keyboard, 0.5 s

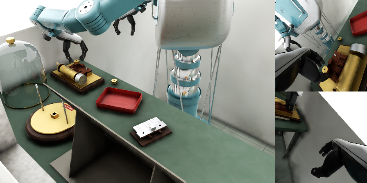R -69 522 1274, 0 100 0, -98 0 22, 55, tips 15 12 124, 21 82 126, 4 82 125. L -273 538 1029, 0 100 1, -91 0 -41, 31, tips 15 -24 125, 24 -70 126, 6 -70 125. Base. Camera 617, -1 57 82, 100 1 0

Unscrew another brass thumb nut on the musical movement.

L> f8 e1
